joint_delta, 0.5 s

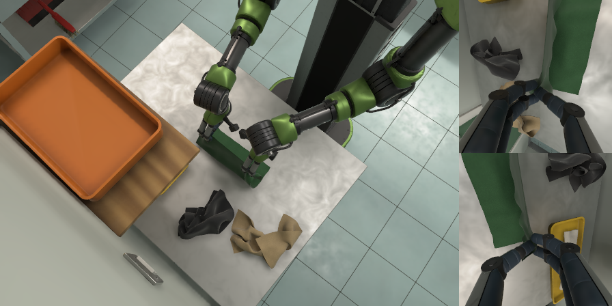R joints -16 -3 91 4 -102 16, 462 -122 929, 43 1 -90, 90 0 43, 0, tips 0 -10 144, 12 2 146, -12 1 146. L joints -26 1 88 6 -101 26, 458 54 929, 43 0 -90, -90 0 -43, 0, tips 0 6 146, 12 -5 147, -12 1 146. Torso joints 842. Base. Camera 729 210 2141, -21 -19 -96, -66 75 0

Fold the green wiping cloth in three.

R501502502499497499500t500523487i500482491m500483491 L501500504497498502500t500474484i500519490m500516491 B500500500
